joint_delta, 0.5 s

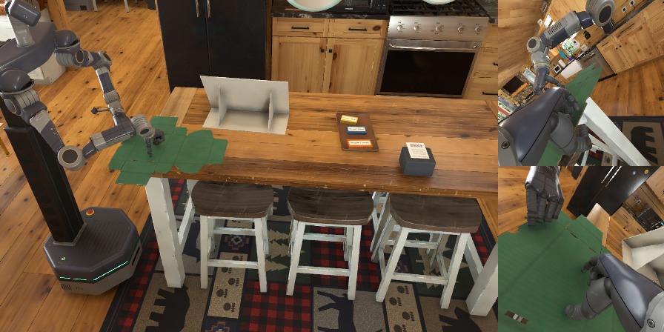R joints 25 53 -65 72 77 -76 -56, 504 -28 16, 0 0 -100, 1 100 0, 50, tips 16 2 124, 15 91 125, 6 43 75, -10 40 66, -22 39 60. L joints 84 57 -139 119 22 -11 14, 330 50 -7, 24 -35 -91, -51 75 -42, 19, tips 17 -23 107, 17 -70 107, 6 -44 74, -10 -41 66, -22 -39 60. Torso joints 657. Base. Camera 1146 -1553 1170, -10 78 -62, 99 11 -2

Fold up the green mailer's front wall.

R496492492477498512482498t498502501i500500500m500500500r500500500l500500500 L464520539494527513514499t500500500i499499501m500500500r500500500l500500500 T499 B500500500
